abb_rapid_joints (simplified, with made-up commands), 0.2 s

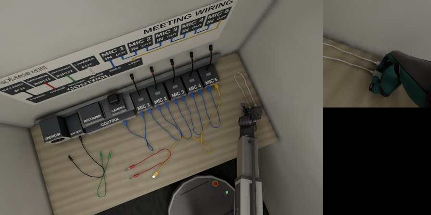R joints 36 70 181 -39 -44 95, 613 -487 9, 33 -7 -94, -19 -98 0, 9, tips 17 28 104, 18 67 105, 6 37 87, -9 32 78, -18 32 70. Torso joints 699. Base. Camera 611 104 1404, 17 -7 -98, -42 -91 0
MoveAbsJ [35.6,69.9,181.3,-39.5,-43.7,94.8], v10, fine, tool0;
g_MoveTo 8.8;
Set_thumb [17.3,28.2,104.2];
Set_index [17.7,67.4,105.3];
Set_middle [6.5,36.6,86.7];
Set_ring [-8.8,31.5,77.9];
Set_little [-18.5,31.9,69.8];
Set_torso [698.9];
Set_base [0.0,0.0,0.0];

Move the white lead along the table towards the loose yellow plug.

MoveAbsJ [35.6,69.5,182.8,-39.7,-43.4,95.3], v30, fine, tool0;
g_MoveTo 9.3;
Set_thumb [17.2,27.6,104.2];
Set_index [17.1,67.4,105.9];
Set_middle [5.6,36.3,86.7];
Set_ring [-8.8,31.5,77.4];
Set_little [-17.4,32.3,69.8];
